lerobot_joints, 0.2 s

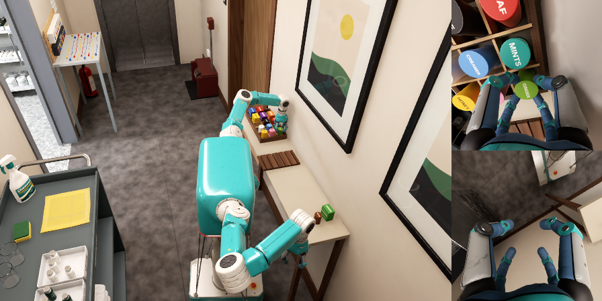R joints 79 116 -55 132 121 -95 15, 263 -411 1129, 0 -1 -100, 91 41 0, 59, tips 0 -36 123, 36 0 123, 0 36 123, -36 0 123. L joints 46 95 -65 70 -74 73 30, 378 681 925, 1 0 -100, 71 70 1, 33, tips 0 23 124, 24 0 123, 0 -24 124, -23 0 123. Torso joints 458. Base. Camera -2 -1131 2276, 1 76 -65, 100 -1 -1
{"right_j1.pos": 79.3, "right_j2.pos": 116.3, "right_j3.pos": -55.3, "right_j4.pos": 132.3, "right_j5.pos": 120.8, "right_j6.pos": -94.9, "right_j7.pos": 14.8, "right_grip.pos": 47, "right_thumb_x.pos": 0.0, "right_thumb_y.pos": -36.4, "right_thumb_z.pos": 122.9, "right_index_x.pos": 36.4, "right_index_y.pos": 0.0, "right_index_z.pos": 123.0, "right_middle_x.pos": 0.0, "right_middle_y.pos": 36.4, "right_middle_z.pos": 123.0, "right_ring_x.pos": -36.4, "right_ring_y.pos": 0.0, "right_ring_z.pos": 123.0, "left_j1.pos": 46.5, "left_j2.pos": 94.8, "left_j3.pos": -64.9, "left_j4.pos": 69.9, "left_j5.pos": -74.3, "left_j6.pos": 72.7, "left_j7.pos": 29.8, "left_grip.pos": 26, "left_thumb_x.pos": 0.0, "left_thumb_y.pos": 23.0, "left_thumb_z.pos": 123.8, "left_index_x.pos": 23.7, "left_index_y.pos": 0.0, "left_index_z.pos": 123.5, "left_middle_x.pos": 0.0, "left_middle_y.pos": -23.8, "left_middle_z.pos": 123.9, "left_ring_x.pos": -23.4, "left_ring_y.pos": 0.0, "left_ring_z.pos": 122.9, "t1.pos": 457.6, "forward.pos": 0.0, "left.pos": 0.0, "turn_left.pos": 0.0}

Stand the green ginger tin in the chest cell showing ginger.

{"right_j1.pos": 79.3, "right_j2.pos": 116.3, "right_j3.pos": -55.3, "right_j4.pos": 132.3, "right_j5.pos": 120.8, "right_j6.pos": -95.0, "right_j7.pos": 14.8, "right_grip.pos": 47, "right_thumb_x.pos": 0.0, "right_thumb_y.pos": -35.8, "right_thumb_z.pos": 122.4, "right_index_x.pos": 36.7, "right_index_y.pos": 0.0, "right_index_z.pos": 123.0, "right_middle_x.pos": 0.0, "right_middle_y.pos": 36.7, "right_middle_z.pos": 123.0, "right_ring_x.pos": -36.7, "right_ring_y.pos": 0.0, "right_ring_z.pos": 123.0, "left_j1.pos": 46.5, "left_j2.pos": 94.8, "left_j3.pos": -64.9, "left_j4.pos": 69.9, "left_j5.pos": -74.3, "left_j6.pos": 72.6, "left_j7.pos": 29.7, "left_grip.pos": 30, "left_thumb_x.pos": 0.0, "left_thumb_y.pos": 25.5, "left_thumb_z.pos": 123.7, "left_index_x.pos": 26.3, "left_index_y.pos": 0.0, "left_index_z.pos": 123.5, "left_middle_x.pos": 0.0, "left_middle_y.pos": -26.4, "left_middle_z.pos": 123.9, "left_ring_x.pos": -25.9, "left_ring_y.pos": 0.0, "left_ring_z.pos": 122.9, "t1.pos": 457.6, "forward.pos": 0.0, "left.pos": 0.0, "turn_left.pos": 0.0}
